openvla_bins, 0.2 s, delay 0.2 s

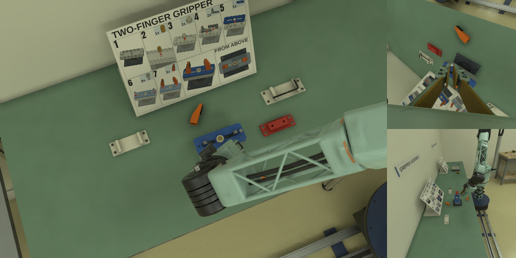R 110 57 1184, 24 -19 95, -74 60 31, 8. Base. Camera 1244, -1 -37 -93

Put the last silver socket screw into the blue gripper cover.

119 125 125 113 131 103 0 128 128 128
